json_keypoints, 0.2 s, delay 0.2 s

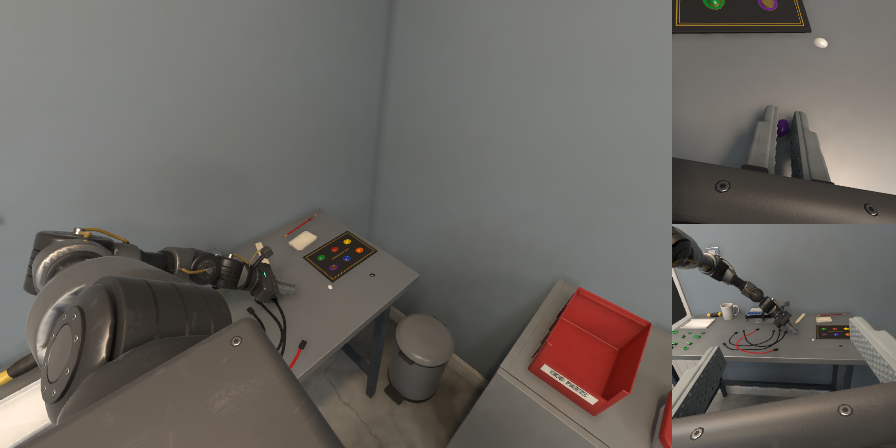R 481 -114 413, -20 98 -7, 97 21 15, 110. L 370 604 15, 73 -21 -65, -27 -96 0, 13. Camera 104 67 710, 50 61 -61, 78 -63 0
{"right": {"points": [505.3, -231.6, 420.9, 418.4, -127.9, 402.8, 544.0, -100.8, 422.4]}, "left": {"points": [281.9, 629.4, 93.0, 365.4, 588.5, 15.4, 374.4, 620.1, 15.4]}}

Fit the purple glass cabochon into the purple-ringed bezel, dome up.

{"right": {"points": [505.8, -231.4, 421.0, 418.9, -127.7, 402.8, 544.5, -100.5, 422.4]}, "left": {"points": [297.8, 622.2, 108.1, 384.2, 587.9, 30.5, 390.7, 619.5, 30.4]}}
